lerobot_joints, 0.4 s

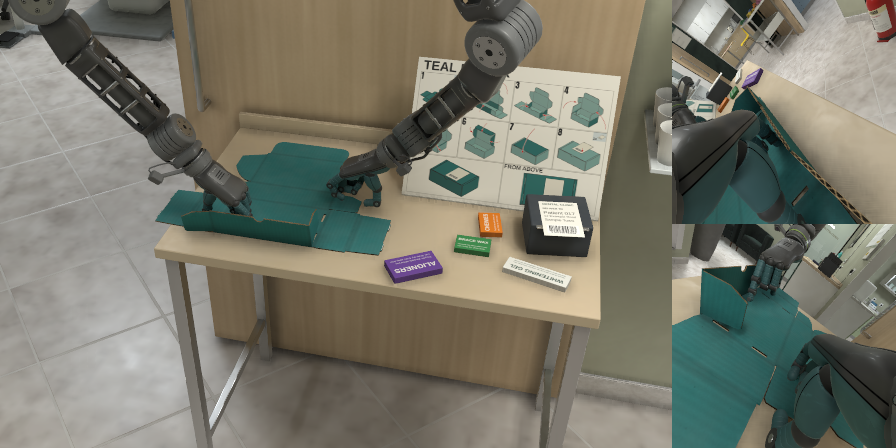R joints 6 34 -74 70 100 -26 -108, 164 -105 811, -1 10 -99, -15 98 10, 25, tips 16 19 107, 16 75 107, 6 43 74, -10 40 66. L joints -31 30 -51 80 77 -5 -116, 3 102 814, 22 -1 -98, 2 100 0, 70, tips 15 12 122, 15 -103 124, 6 -44 74, -10 -40 66. Torso joints 688. Base. Camera -1166 -656 1807, 74 33 -59, 40 -92 -1
{"right_j1.pos": 6.1, "right_j2.pos": 33.5, "right_j3.pos": -74.3, "right_j4.pos": 70.5, "right_j5.pos": 100.3, "right_j6.pos": -25.8, "right_j7.pos": -107.6, "right_grip.pos": 26, "right_thumb_x.pos": 16.2, "right_thumb_y.pos": 18.8, "right_thumb_z.pos": 106.6, "right_index_x.pos": 16.4, "right_index_y.pos": 75.0, "right_index_z.pos": 107.3, "right_middle_x.pos": 6.1, "right_middle_y.pos": 43.5, "right_middle_z.pos": 74.4, "right_ring_x.pos": -10.1, "right_ring_y.pos": 40.5, "right_ring_z.pos": 66.3, "left_j1.pos": -30.9, "left_j2.pos": 30.1, "left_j3.pos": -51.4, "left_j4.pos": 79.6, "left_j5.pos": 76.8, "left_j6.pos": -5.4, "left_j7.pos": -116.1, "left_grip.pos": 73, "left_thumb_x.pos": 15.1, "left_thumb_y.pos": 11.6, "left_thumb_z.pos": 121.9, "left_index_x.pos": 15.3, "left_index_y.pos": -103.4, "left_index_z.pos": 124.3, "left_middle_x.pos": 6.2, "left_middle_y.pos": -43.5, "left_middle_z.pos": 74.4, "left_ring_x.pos": -10.0, "left_ring_y.pos": -40.4, "left_ring_z.pos": 66.0, "t1.pos": 687.6, "forward.pos": 0.0, "left.pos": 0.0, "turn_left.pos": 0.0}

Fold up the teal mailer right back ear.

{"right_j1.pos": 5.9, "right_j2.pos": 32.0, "right_j3.pos": -73.3, "right_j4.pos": 67.9, "right_j5.pos": 101.4, "right_j6.pos": -26.7, "right_j7.pos": -109.9, "right_grip.pos": 27, "right_thumb_x.pos": 16.5, "right_thumb_y.pos": 18.9, "right_thumb_z.pos": 106.2, "right_index_x.pos": 16.2, "right_index_y.pos": 74.7, "right_index_z.pos": 107.4, "right_middle_x.pos": 6.1, "right_middle_y.pos": 43.5, "right_middle_z.pos": 74.7, "right_ring_x.pos": -10.1, "right_ring_y.pos": 40.0, "right_ring_z.pos": 66.1, "left_j1.pos": -31.6, "left_j2.pos": 27.7, "left_j3.pos": -48.9, "left_j4.pos": 77.0, "left_j5.pos": 72.9, "left_j6.pos": -6.3, "left_j7.pos": -115.2, "left_grip.pos": 57, "left_thumb_x.pos": 19.0, "left_thumb_y.pos": 8.5, "left_thumb_z.pos": 122.3, "left_index_x.pos": 20.3, "left_index_y.pos": -91.3, "left_index_z.pos": 127.2, "left_middle_x.pos": 6.2, "left_middle_y.pos": -43.6, "left_middle_z.pos": 74.3, "left_ring_x.pos": -10.1, "left_ring_y.pos": -39.8, "left_ring_z.pos": 66.3, "t1.pos": 686.6, "forward.pos": 0.0, "left.pos": 0.1, "turn_left.pos": 0.0}
